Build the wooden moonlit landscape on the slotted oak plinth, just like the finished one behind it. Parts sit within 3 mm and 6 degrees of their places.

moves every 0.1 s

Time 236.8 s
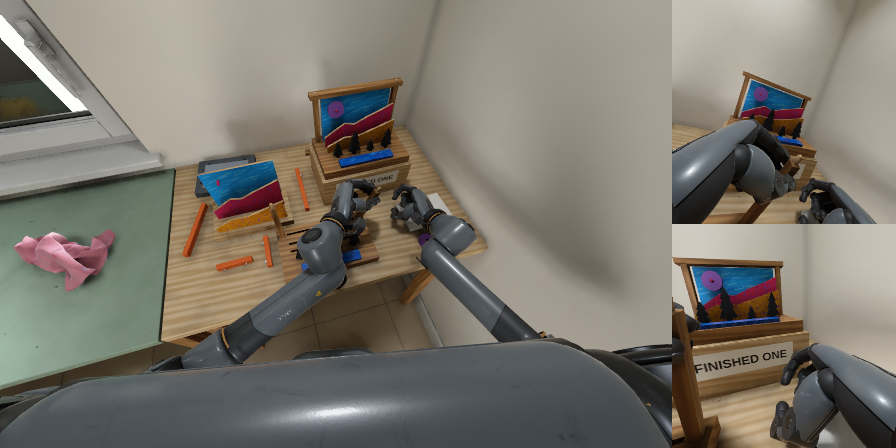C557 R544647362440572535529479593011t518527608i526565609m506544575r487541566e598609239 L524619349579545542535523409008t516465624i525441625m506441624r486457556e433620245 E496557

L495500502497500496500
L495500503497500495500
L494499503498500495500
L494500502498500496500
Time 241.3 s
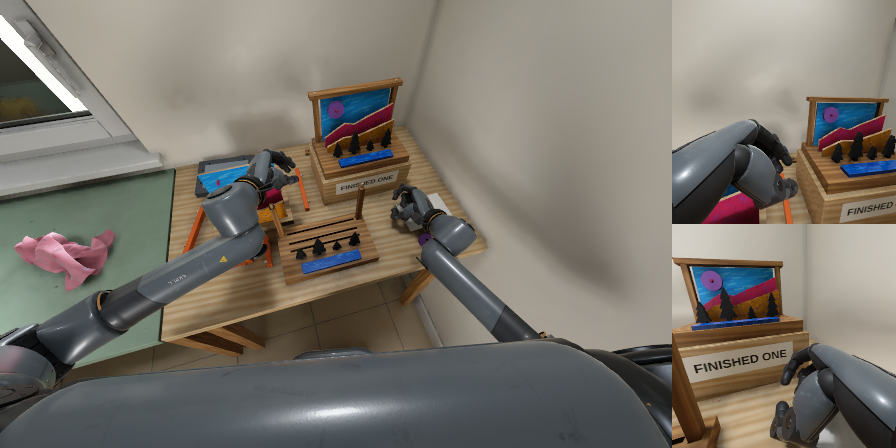C557 R544647362440572535529479593011t518527608i526565609m506544575r487541566e598609239 L472610359551572547542527413018t517471624i525436625m506436625r487460567e392595253 E496557

L470513497494498515500
L471517495493499515500
L473522493492500515500
L476526492491501514500
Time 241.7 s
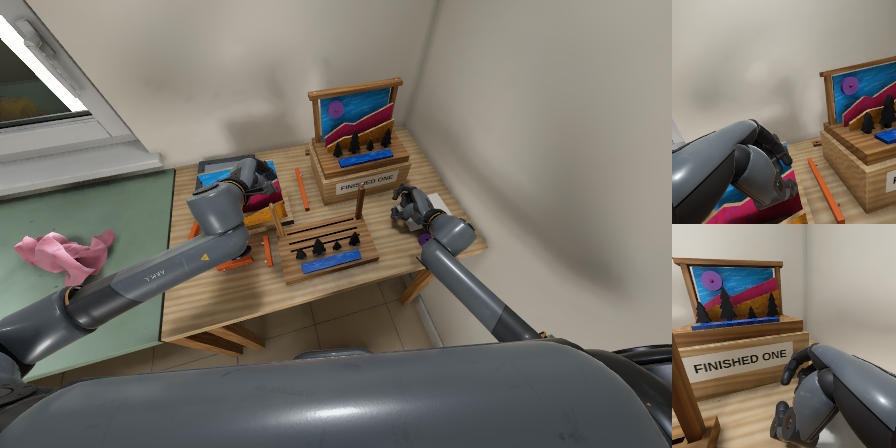C557 R544646362440572535529479593011t518527608i526565609m506544575r487541566e598609239 L458618356532586539537527411018t517471624i525436625m506436625r487460567e387587253 E496557

L482528491492501512500
L489527492494501509500e498496500
L495523494496501506500
L499515497497501503500
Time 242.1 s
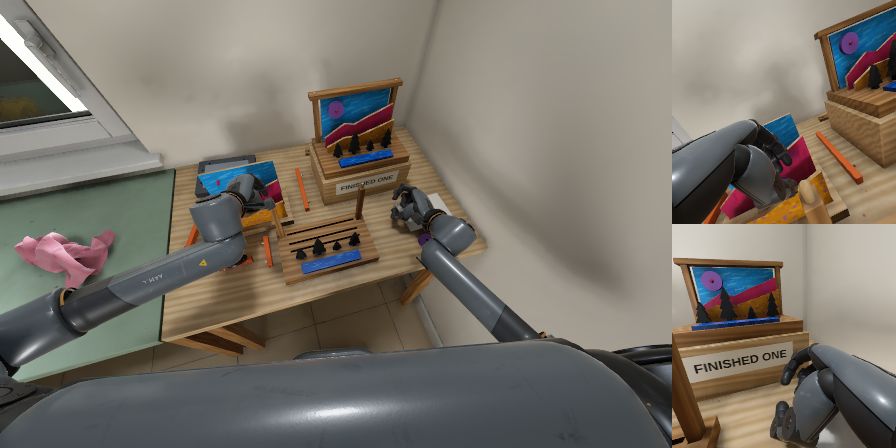C557 R544647362440572535529479593011t518527608i526565609m506544575r487541566e598609239 L452630353520593530532523408018t517471624i525436625m506436625r487460567e385585253 E496557

L500508498
hold
hold
hold
hold
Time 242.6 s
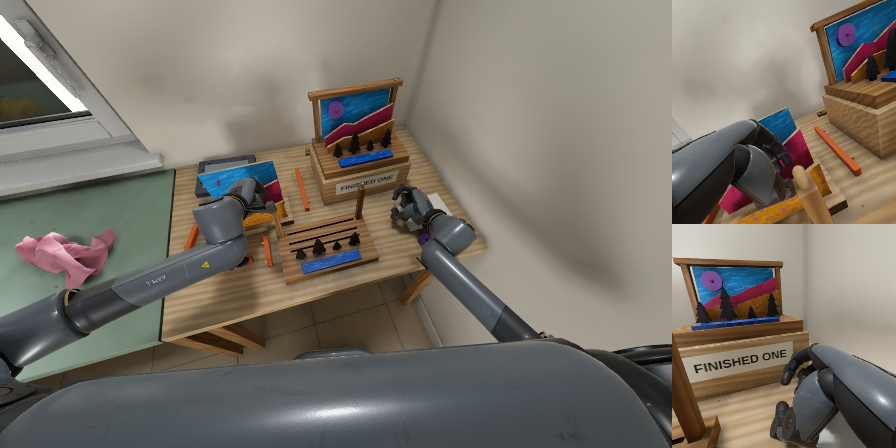C557 R544647362440572535529479593011t518527608i526565609m506544575r487541566e598609239 L452632352519594529532522408018t517471624i525436625m506436625r487460567e386586253 E496557

L500504500
L500508500500499501500
L500512500
L500513500
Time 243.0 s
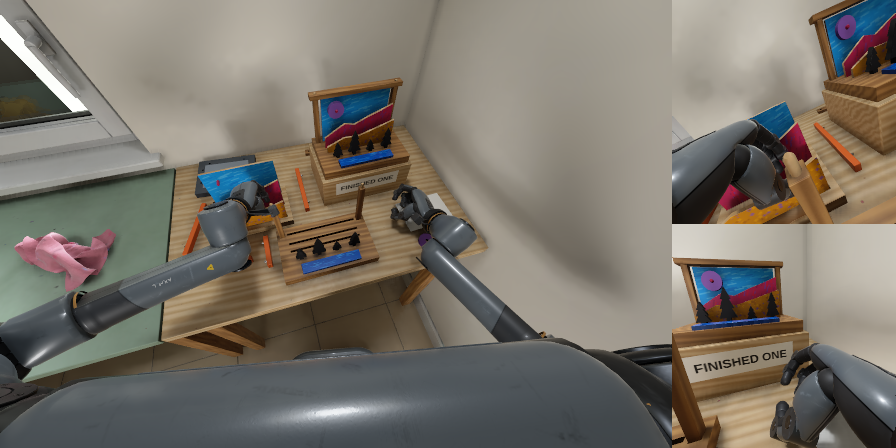C557 R544647362440572535529479593011t518527608i526565609m506544575r487541566e598609239 L452636352518594529532522408018t517471624i525436625m506436625r487460567e387588252 E496557

L500513500
L500513500
L500510500
L500506500
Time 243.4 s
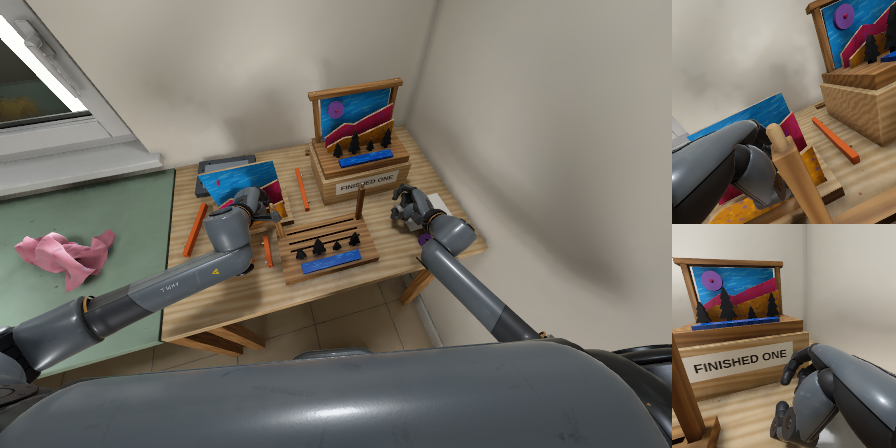C557 R544647362440572535529479593011t518527608i526565609m506544575r487541566e598609239 L452641353518594529532522408018t517471624i525436625m506436625r487460567e388590252 E496557

hold
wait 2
Lt500494500i500505500m500505500
hold
Lt500494500i500505500m500505500
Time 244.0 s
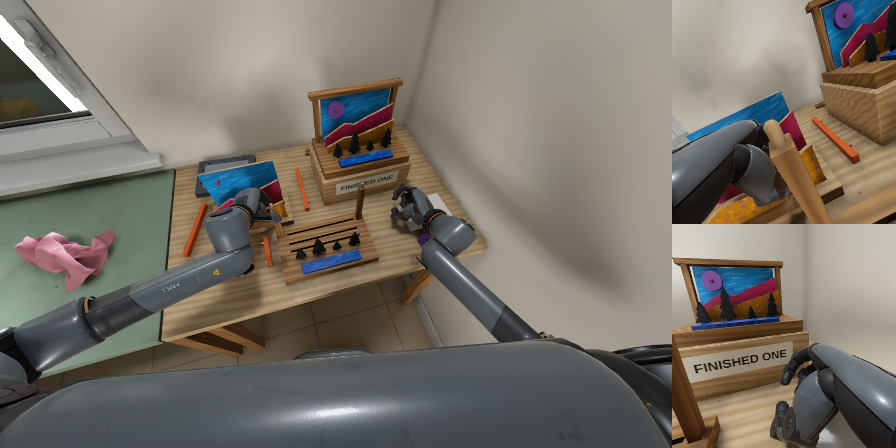C557 R544647362440572535529479593011t518527608i526565609m506544575r487541566e598609239 L452641353518594529532522408011t517467624i525439625m506440625r487460567e388590251 E496557

Lt500494500i499505500m500505500
Lt500494500i500505500m500505500
Lt500494500i499506500m500505500
L500495500t501495498i500503499m500502499
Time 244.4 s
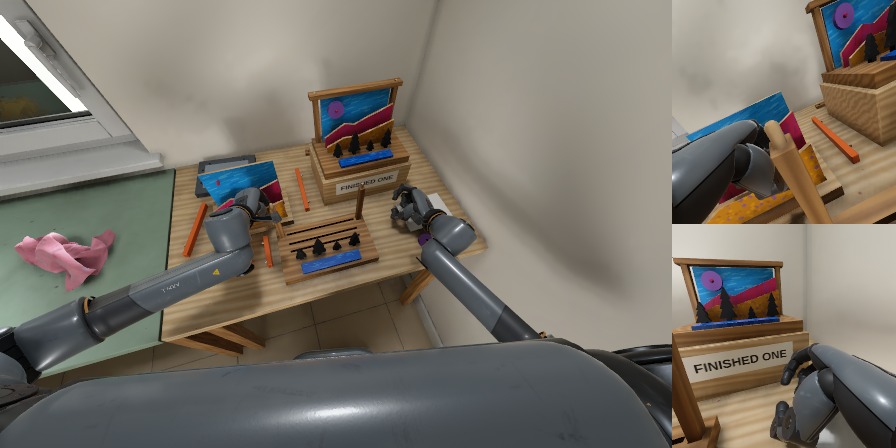C557 R544647362440572535529479593011t518527608i526565609m506544575r487541566e598609239 L452641353518594529532522408003t516463625i524443625m506444625r487460567e388590252 E496557

L500486500t502487495i500506498m500505497r500500498e495492503
L500474500t503479491i499509496m500508495r500500497e492487505
L501464500499500500500t503478491i499510496m500509495e491484506
L504457499498500500500t503478491i499512495m500511495r500500497e493483509
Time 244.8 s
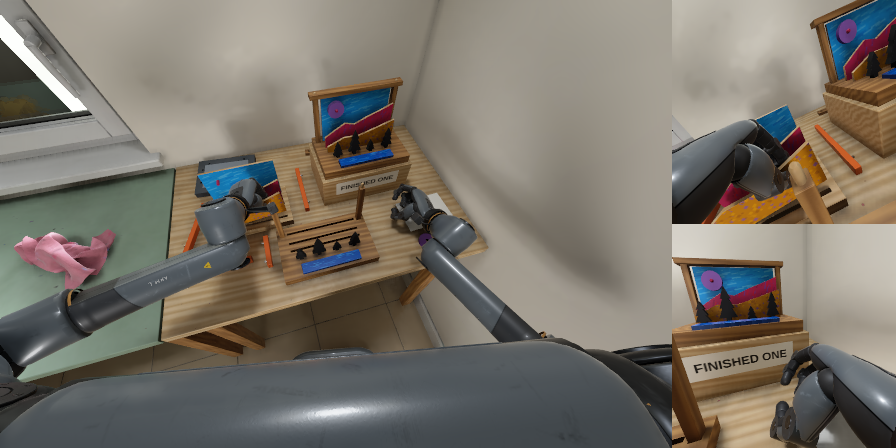C557 R544647362440572535529479593011t518527608i526565609m506544575r487541566e598609239 L452633352518594529532522408001t517461624i524444625m506444625r487460564e386585253 E496557

L509452498497500499500r500500497e495483514
L515452497496500499500e499486519
L519454496495500500500m500510495r500500497e503489524
L524456495494500500500e508493529
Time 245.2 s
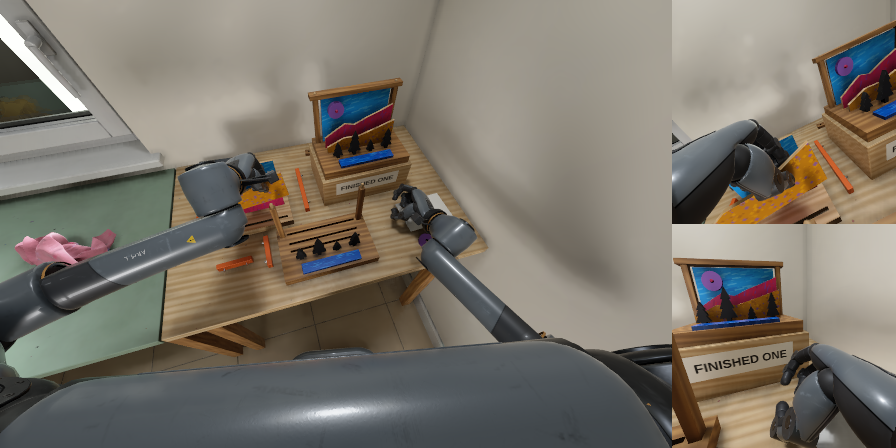C557 R544647362440572535529479593011t518527608i526565609m506544575r487541566e598609239 L458610351519595523533516407000t517461624i524444625m506445625r487460561e385579261 E496557

L529459494494501499500e514496533
L534464493493501499500r500499498e520497538
L538469492492500499500e527498542
L543476491492500499500e533499542
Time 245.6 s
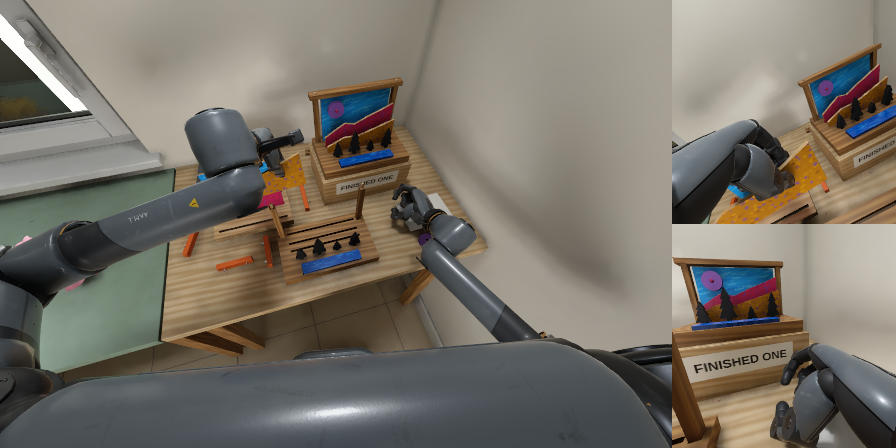C557 R544646362440572535529479593011t518527608i526565609m506544575r487541566e598609239 L473594347521597513532506405000t517461624i524444625m506445625r487459558e393578277 E496557

L546485490491500499500r500499498e537500540
L547496490491500499500e539502534
L545509490491500499500e538505526
L540522491492500499500
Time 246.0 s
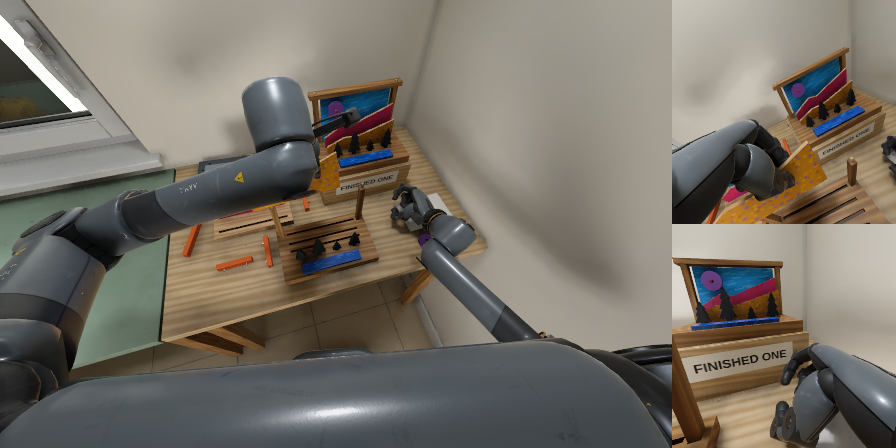C557 R544647362440572535529479593011t518527608i526565609m506544575r487541566e598609239 L493592342522597500532492406000t517461624i524444625m506445625r487458556e410579292 E496557

L532533493493500499500
L522538495495500499500
L513538497496501499500
L506530499
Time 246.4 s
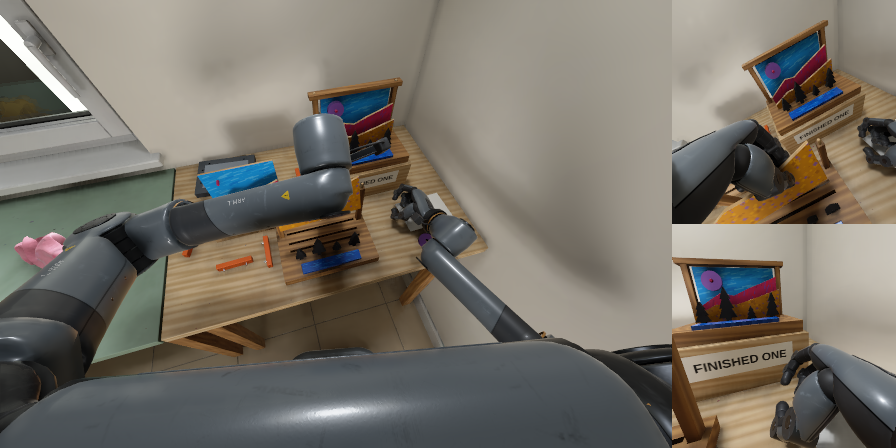C557 R544647362440572535529479593011t518527608i526565609m506544575r487541566e598609239 L504608340523597491531484406000t517461624i524444625m506445625r487458556e417585293 E496557

L503522499499500499500
L501513499
L500505500
hold
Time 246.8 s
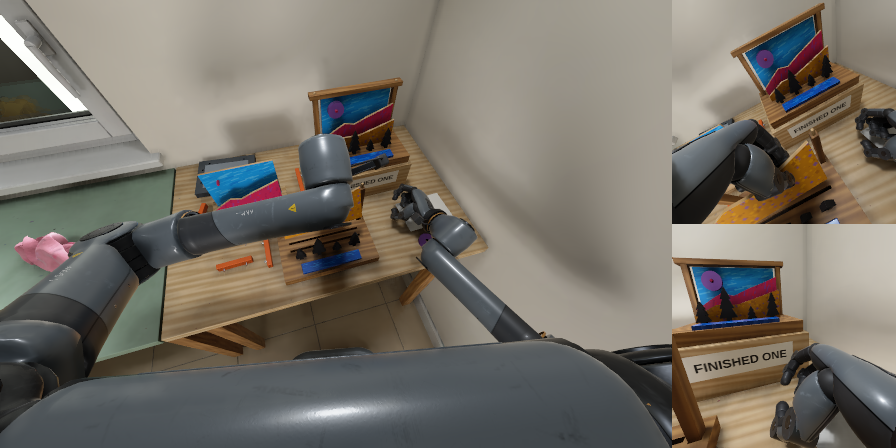C557 R544647362440572535529479593011t518527608i526565609m506544575r487541566e598609239 L505614340524597490531483407000t517461624i524444625m506445625r487458556e417587291 E496557

hold
L500507500500500501500e499498501
L500515499500501502500
L501523499501502503500t502479492r500499500
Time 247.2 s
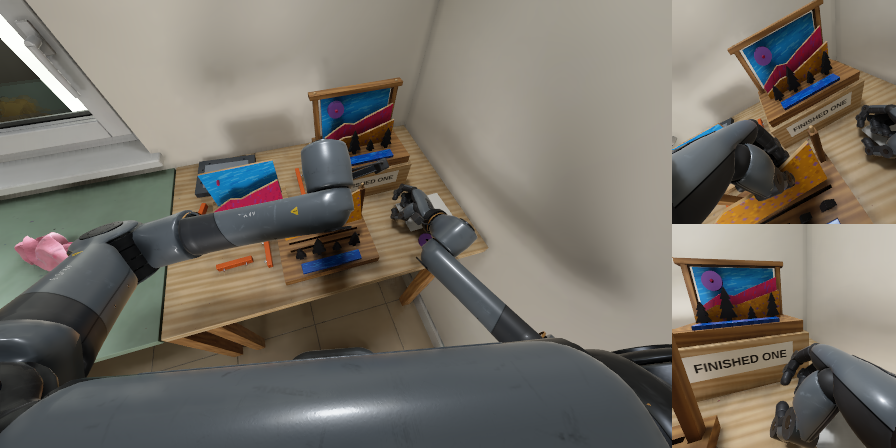C557 R544647362440572535529479593011t518527608i526565609m506544575r487541566e598609239 L505617340523597490531483407000t517461624i524444625m506445625r487458556e417587291 E496557

L501529498501503504500
L501530498501503504500
L501527498501502503500
L501520499501501502500
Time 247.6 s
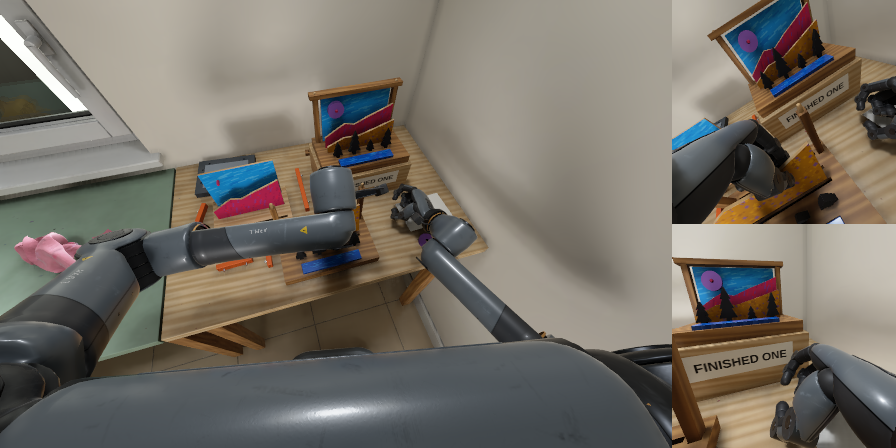C557 R544647362440572535529479593011t518527608i526565609m506544575r487541566e598609239 L505630339517598491528486405000t516461624i524444625m506445625r486457556e418590289 E496557

L501513499500501501500
L500506499500501501500
L500502500
hold
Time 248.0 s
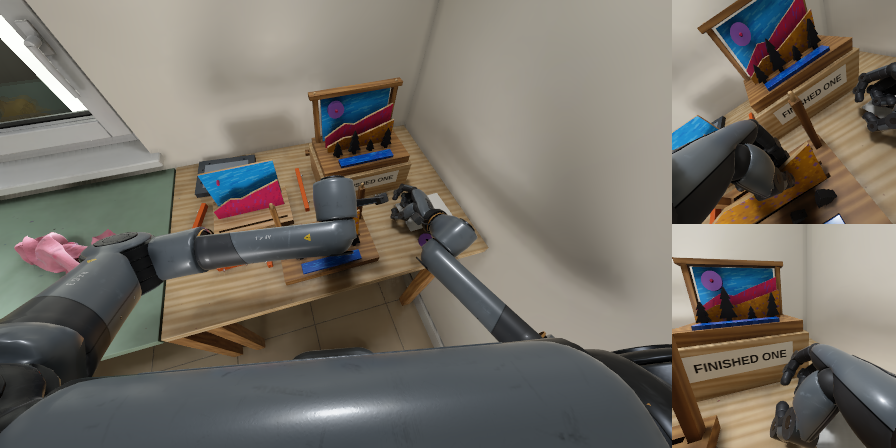C557 R544647362440572535529479593011t518527608i526565609m506544575r487541566e598609239 L505634339515598491527487405000t516461624i524444625m506445625r486457556e418591289 E496557

hold
hold
L500502500499499500500
L500504500
L501505500499499500500e501499501
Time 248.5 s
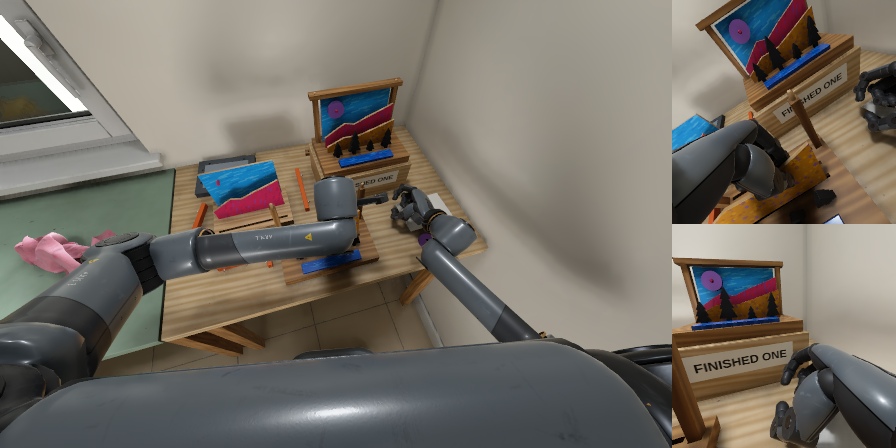C557 R544647362440572535529479593011t518527608i526565609m506544575r487541566e598609239 L505635339515598490528486405000t516461624i524444625m506445625r486457556e419591289 E496557

L501504500499499499500
L500503500
L499503500
L499503500
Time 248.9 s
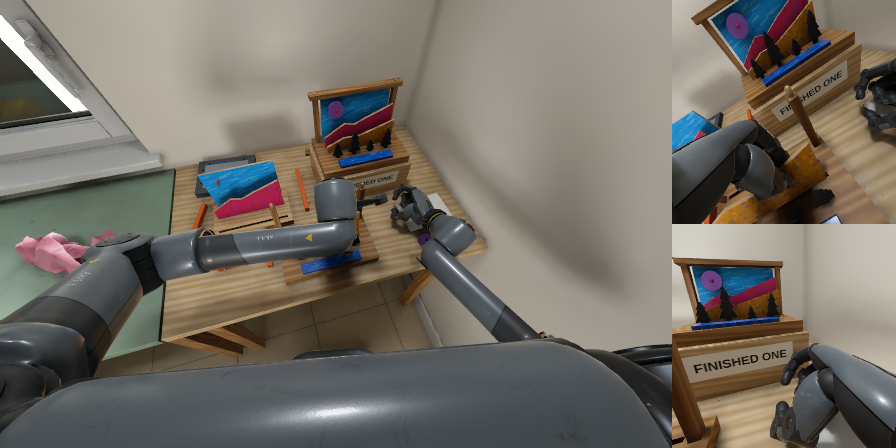C557 R544647362440572535529479593011t518527608i526565609m506544575r487541566e598609239 L506636339516598489529485405000t516461624i524444625m506445625r486457556e419591289 E496557

hold
L500501500
L500501502
L500501503
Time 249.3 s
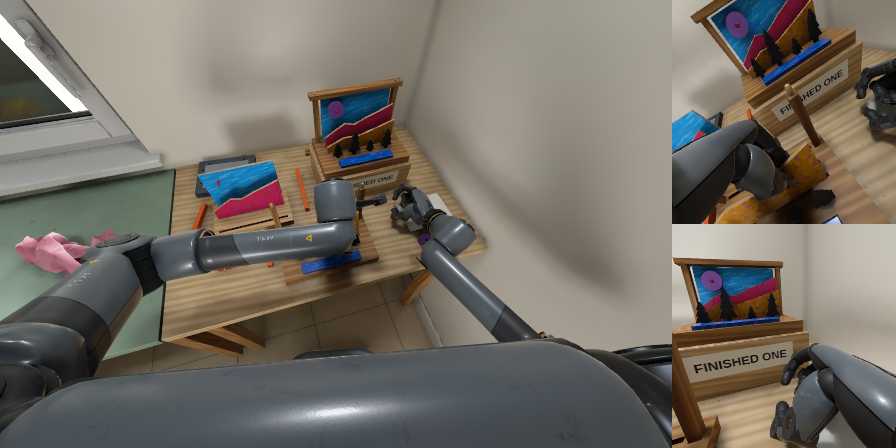C557 R544647362440572535529479593011t518527608i526565609m506544575r487541566e598609239 L505637340516598489529485405000t516461624i524445625m506445625r486457556e419591289 E496557

L499501503
L499501502
L500501500503500502500
L501500497506500503500
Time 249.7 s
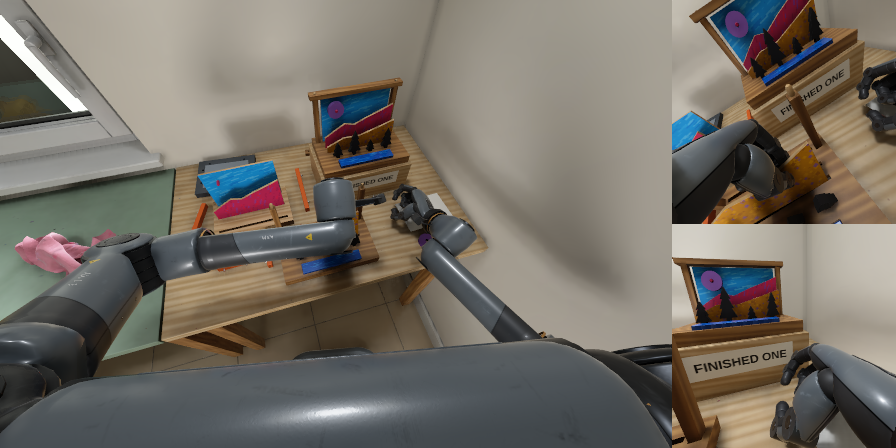C557 R544647362440572535529479593011t518527608i526565609m506544575r487541566e598609239 L505637340515598491529487405000t516461624i524444625m506444625r486457556e419591289 E496557

L502500495508500502500
L502501495508500502500
L502501495507500502500
L503501496506500502500
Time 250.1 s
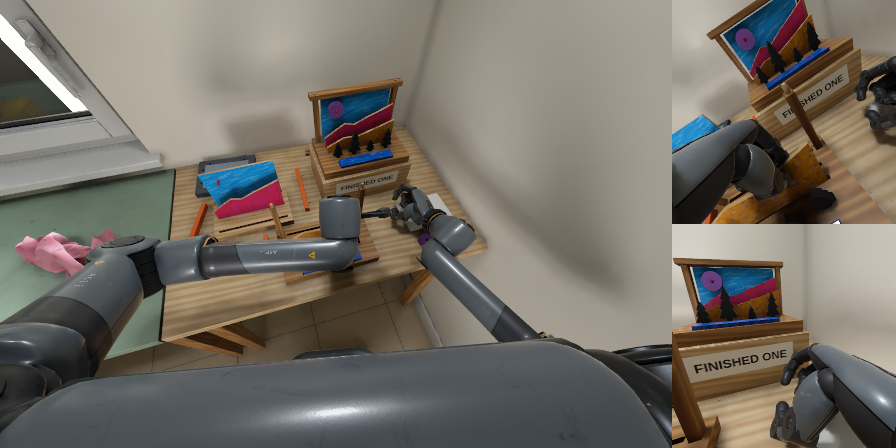C557 R544647362440572535529479593011t518527608i526565609m506544575r487541566e598609239 L506637339512599502529498404000t516461624i524444625m506445625r486457556e419592288 E496557

L503501496506500502500
L503502496505500501500
L503502497504501501500
L503501499503501501500
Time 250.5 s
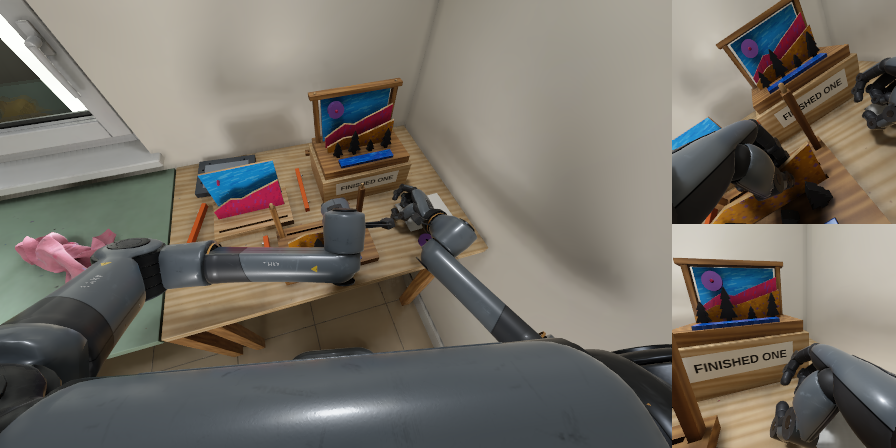C557 R544647362440572535529479593011t518527608i526565609m506544575r487541566e598609239 L507638337510599510529506404000t516461624i524444625m506445625r486457556e420593288 E496557

L503500499502500501500
L503500499502500500500
L502501499503500500500
L500502498503500499500t504479492i499510496m500511494e496499500
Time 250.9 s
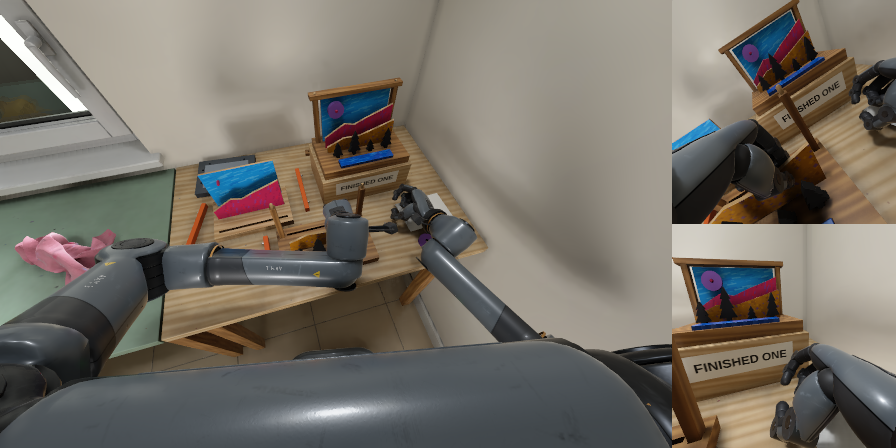C557 R544647362440572535529479593011t518527608i526565609m506544575r487541566e598609239 L508638337509599513529510405000t516461624i524444625m506445625r486457556e421594288 E496557

L498504498503501497500
L497504498503501497500
L499504498502501498500
L499504499502500499500
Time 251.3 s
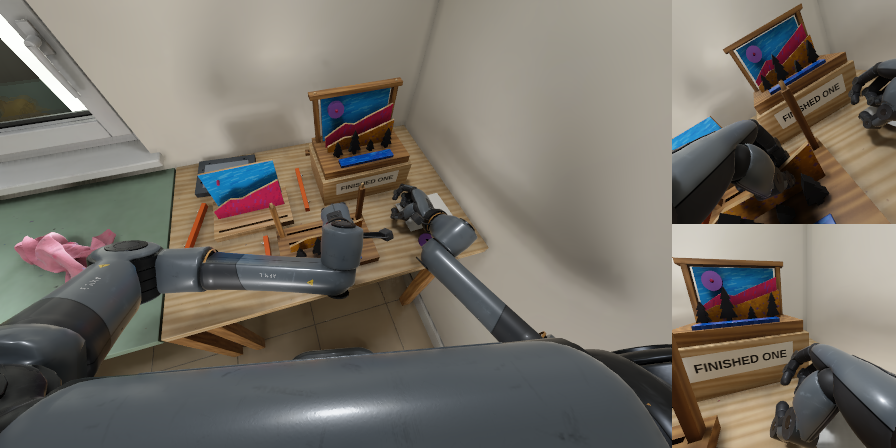C557 R544646362440572535529479593011t518527608i526565609m506544575r487541566e598609239 L507639336513598517528513405000t516462624i524444625m506445625r486457556e419593287 E496557

L499504499
L499504499501500500500
hold
hold
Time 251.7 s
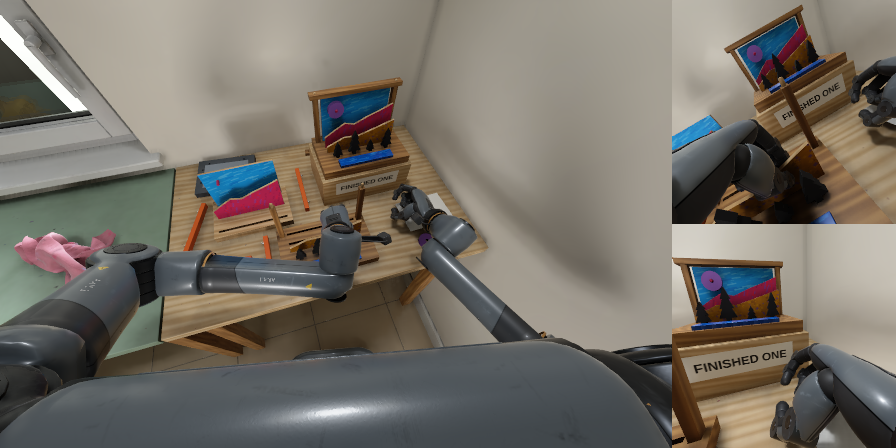C557 R544647362440572535529479593011t518527608i526565609m506544575r487541566e598609239 L507640336513597519528514405000t517462624i524444625m506445624r486457556e418594286 E496557

hold
L501499502499500501500
L502497503497500502500
L502495504497500502500
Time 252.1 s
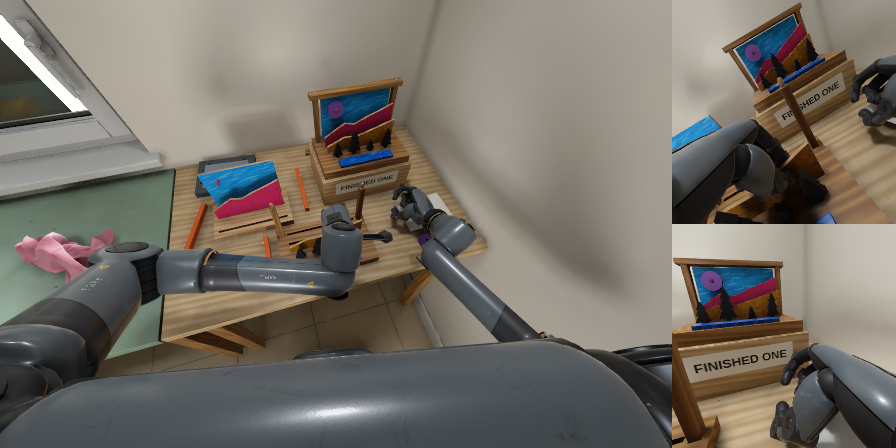C557 R544646362440572535529479593011t518527608i526565609m506544575r487541566e598609239 L507640336512598517528513405000t516462624i524444625m506445624r486457556e419594287 E496557

L502494504497500501500
L502495503498501501500
hold
hold
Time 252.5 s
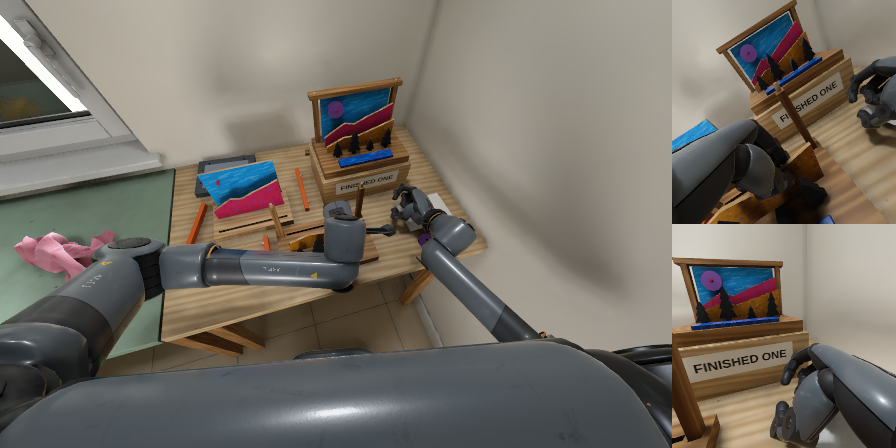C557 R544647362440572535529479593011t518527608i526565609m506544575r487541566e598609239 L508639337511599513527510404001t516462624i524444625m506445624r486457556e420593288 E496557

L499499499501500499500
L498500498503500498500
L497502497504500497500
L498504497503501497500
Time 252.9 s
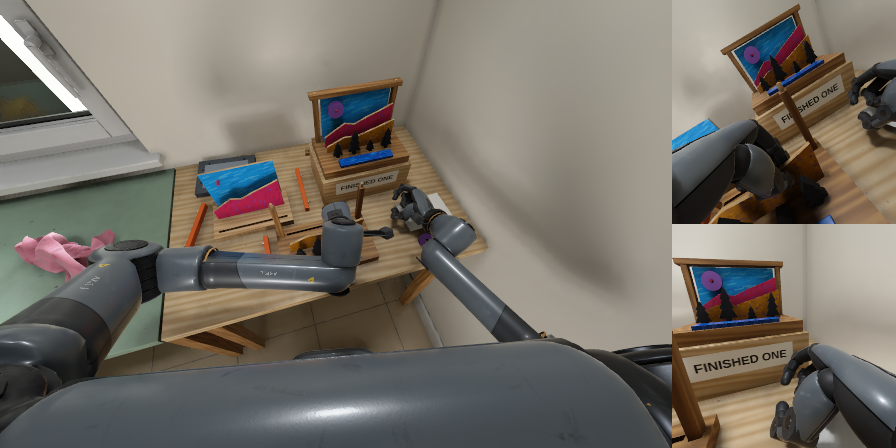C557 R544647362440572535529479593011t518527608i526565609m506544575r487541566e598609239 L507639337513598517527513405000t517462624i524444625m506445624r486457556e418593286 E496557

L498504498502501498500
L499504499502500499500
L499504499
L499504499
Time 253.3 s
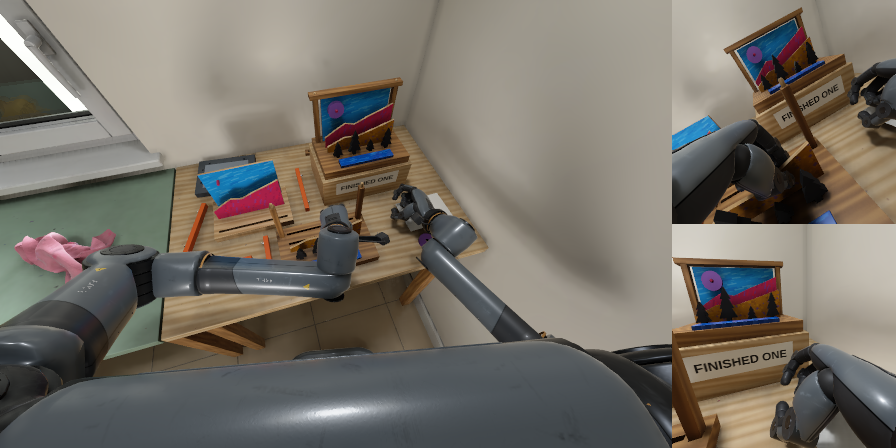C557 R544647362440572535529479593011t518527608i526565609m506544575r487541566e598609239 L507640336515597519527515405000t517462624i524444625m506445624r486457556e417594285 E496557

hold
hold
L500500500500500500500
hold
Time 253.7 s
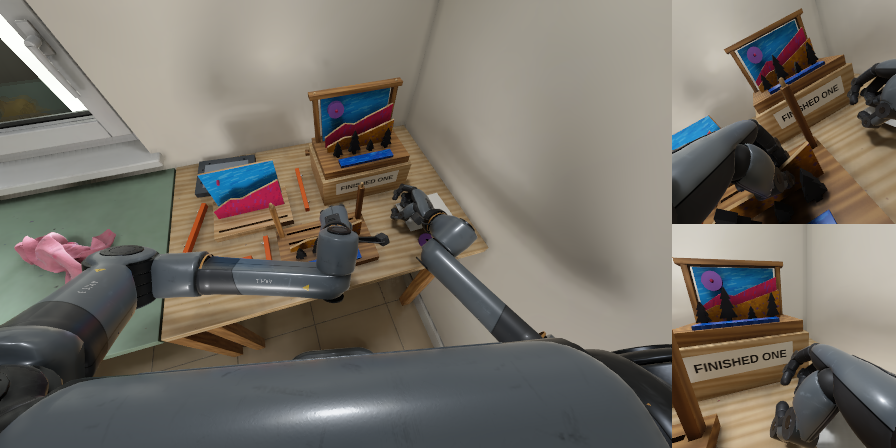C557 R544647362440572535529479593011t518527608i526565609m506544575r487541566e598609239 L507640336515597520527515405000t517462624i524444625m506445624r486457556e417594285 E496557

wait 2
Lt502485495i499508497m500507497
Lt501495499i500502499m500502499
Lt500501500i500499500m500499500
Lt500501500i500499500m500499500
Lt500502500i500498500m500498500
Lt500502500i500498500m500498500
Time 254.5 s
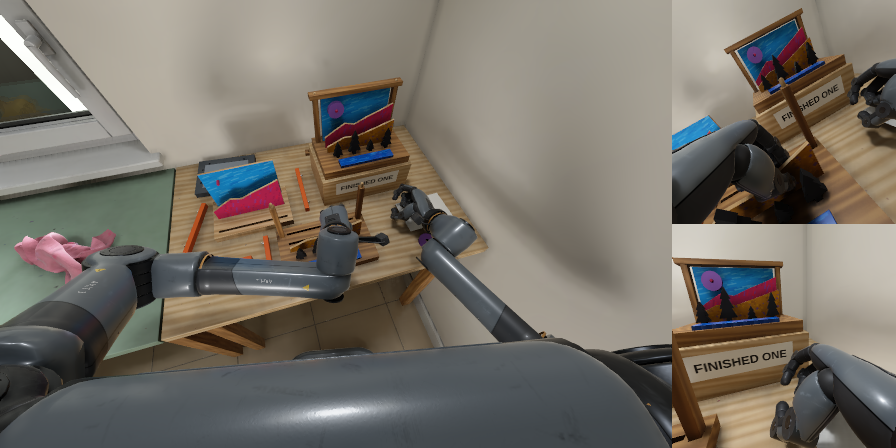C557 R544647362440572535529479593011t518527608i526565609m506544575r487541566e598609239 L507640336515597520527515405005t517464624i524442625m506443625r486457556e417594285 E496557

Lt500505500i500495500m500495500r500501502
Lt500504499i500496500m500496500r500502506
Li500498500r500503507
Lr500502506
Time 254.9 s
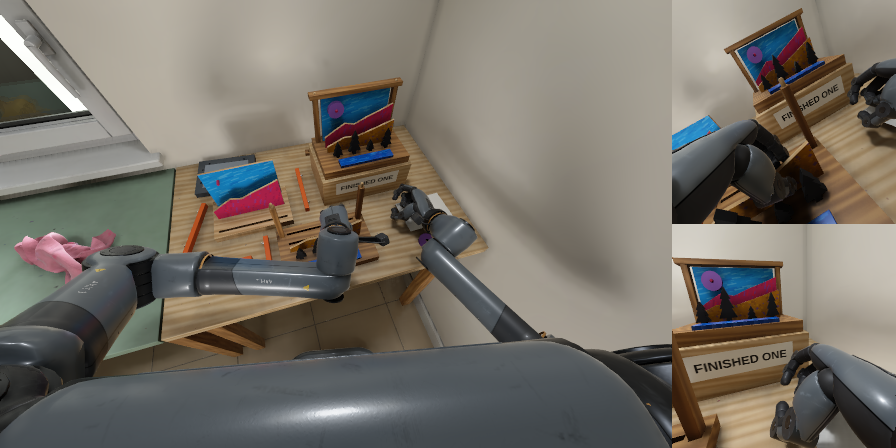C557 R544647362440572535529479593011t518527608i526565609m506544575r487541566e598609239 L507640336515597520527515405013t516468624i525438625m506439625r487459561e417594285 E496557

L500498500r500501505
L498491499r500500503
L496482499
L494471500
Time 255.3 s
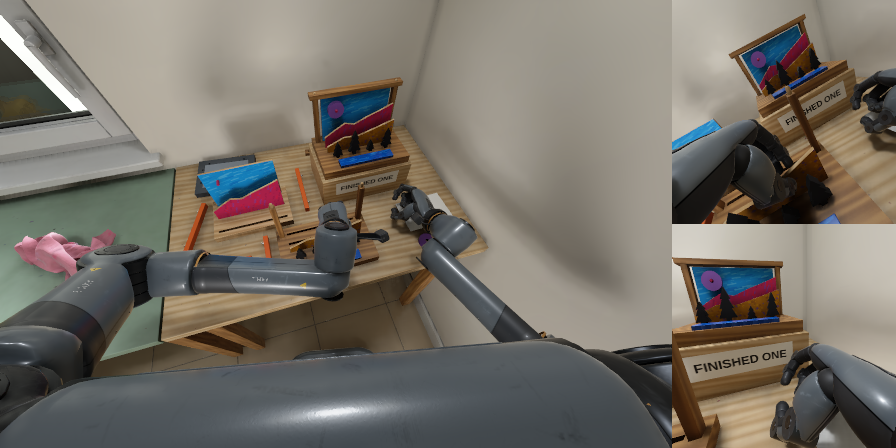C557 R544647362440572535529479593011t518527608i526565609m506544575r487541566e598609239 L506635336515597520527515405014t516468623i525438625m506438625r487460566e416593285 E496557

L491464503499499499500t500502500i500498500m500497500e491488505
L484463511498498498500e485484504
L475467518498498497500i500498500m500498500e478483499
L467475522499498497500e472483493
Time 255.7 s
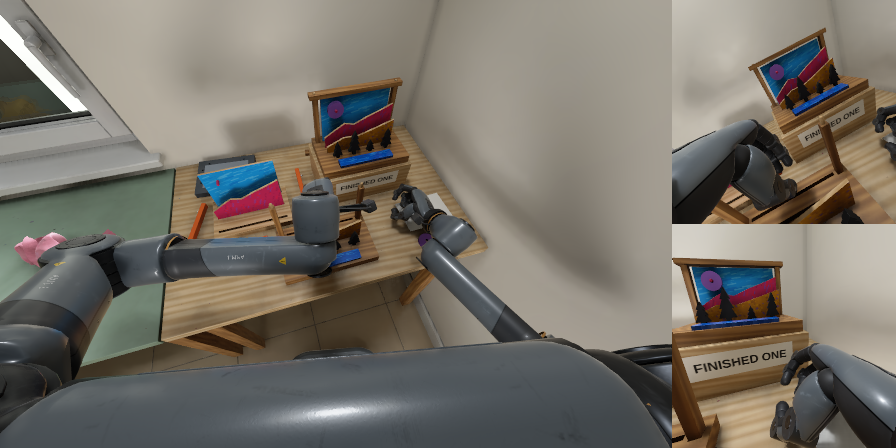C557 R544647362440572535529479593011t518527608i526565609m506544575r487541566e598609239 L497620341519597518529512405018t516470623i525436625m506436625r487460566e409587286 E496557

L462483524500498497500e470483488
L459488524501499498500e469483484
L457492522501499498500e470483481
L456495521502499498500e472483479
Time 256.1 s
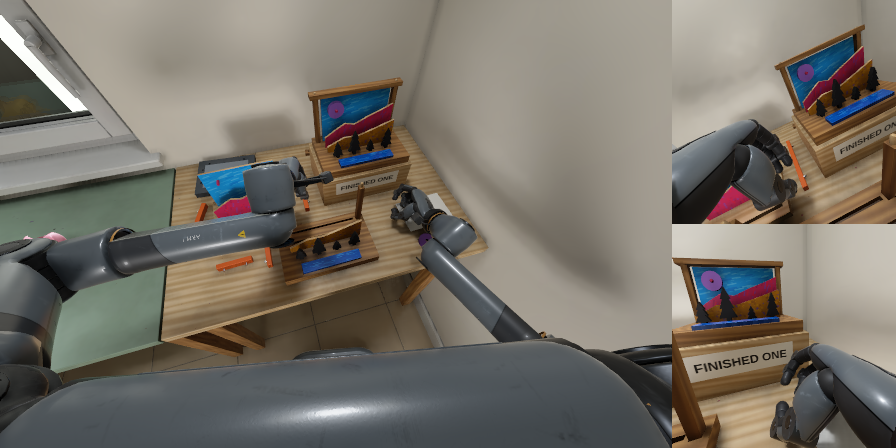C557 R544647362440572535529479593011t518527608i526565609m506544575r487541566e598609239 L479615351522596519532512406018t516470623i525436625m506436625r487460566e396580279 E496557

L456498519502499499500e475484479
L455501518503499500500e477484478
L454504516503499501500
L454507515504499501500
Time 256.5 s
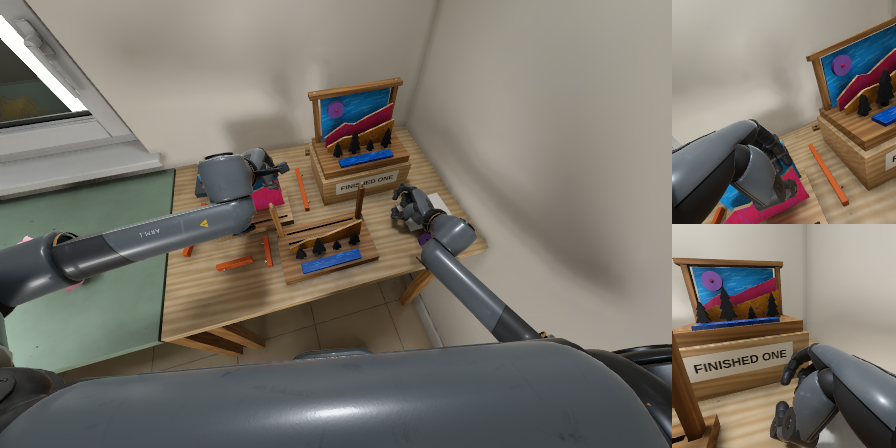C557 R544646362440572535529479593011t518527608i526565609m506544575r487541566e598609239 L459616359521595523533516407018t516470623i525436625m506436625r487460566e386572269 E496557

L457512512504500502500
L465517508504501502500
L475519505504501502500
L485518502e498503492
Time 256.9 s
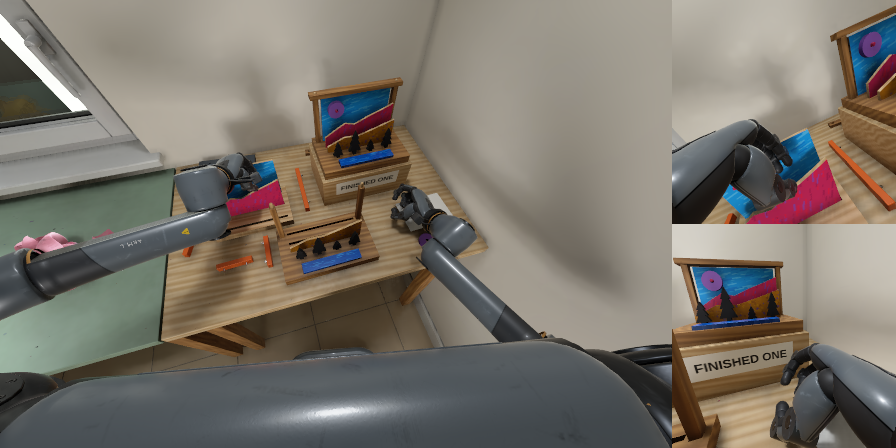C557 R544646362440572535529479593011t518527608i526565609m506544575r487541566e598609239 L445623363519594528531522408018t516470623i525436625m506436625r487460566e381571261 E496557

L493515500e500503497
L498508499e501503499
Le501501500
L501500500501500500500
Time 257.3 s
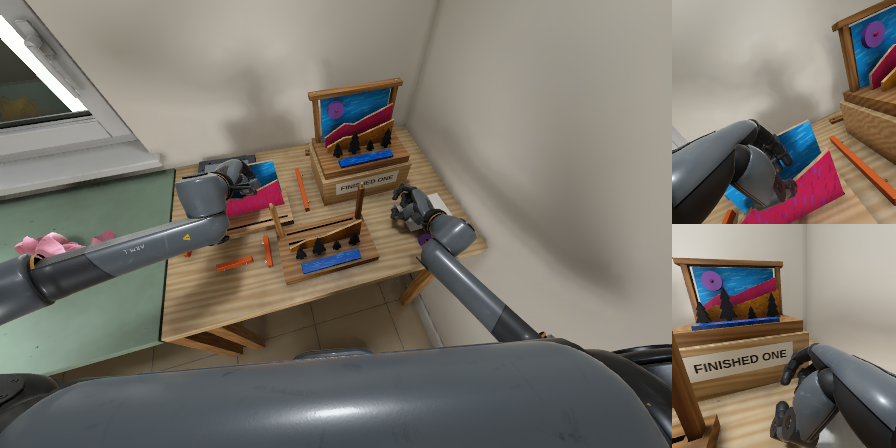C557 R544647362440572535529479593011t518527608i526565609m506544575r487541566e598609239 L444626363519594529531522408018t516470623i525436625m506436625r487460566e381572260 E496557

hold
L500500500
L500500500
L500503500
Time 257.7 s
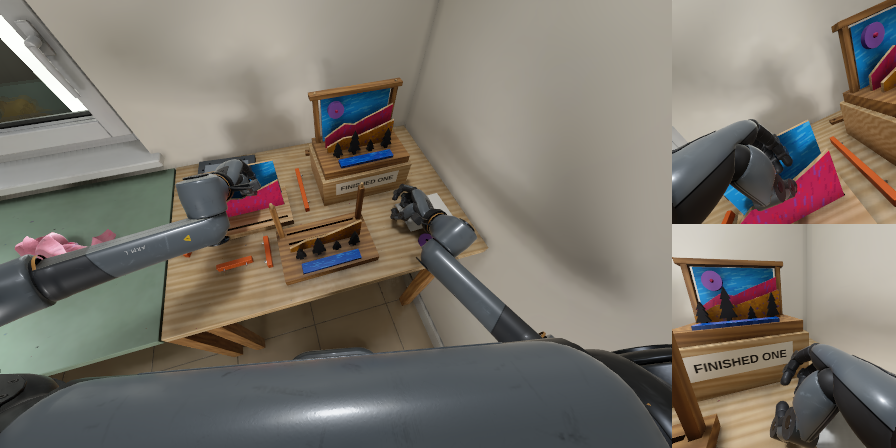C557 R544647362440572535529479593011t518527608i526565609m506544575r487541566e598609239 L444626363519594530531523408018t516470623i525436625m506436625r487460566e381572260 E496557

L500507500
L500511500
L500513500500499500500
L500514500
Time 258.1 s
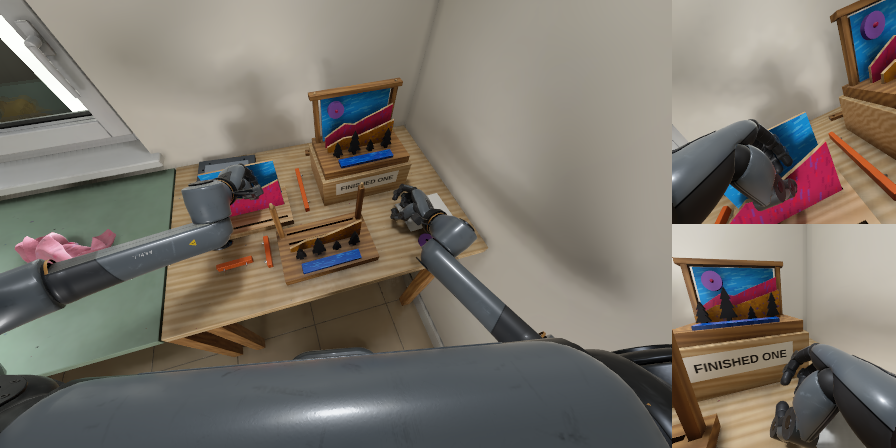C557 R544647362440572535529479593011t518527608i526565609m506544575r487541566e598609239 L444631363518594530532523408018t516470623i525436625m506436625r487460566e382575260 E496557

L500513500
L500509500
L500505500
hold
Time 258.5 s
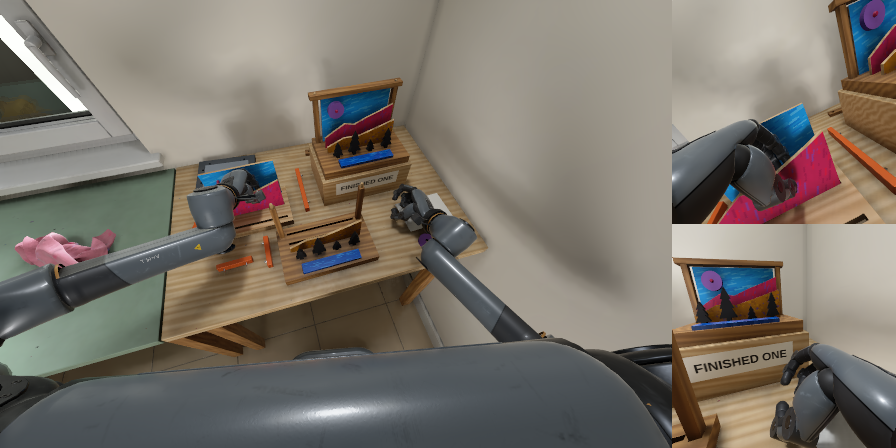C557 R544647362440572535529479593011t518527608i526565609m506544575r487541566e598609239 L444635363518594530532523408018t516470623i525436625m506436625r487460566e383577260 E496557

hold
Li500501500m500501500
Lt500496500i499506500m500505500
Lm500505500
Li499506500m500505500
Lt500496501i499506500m500505500
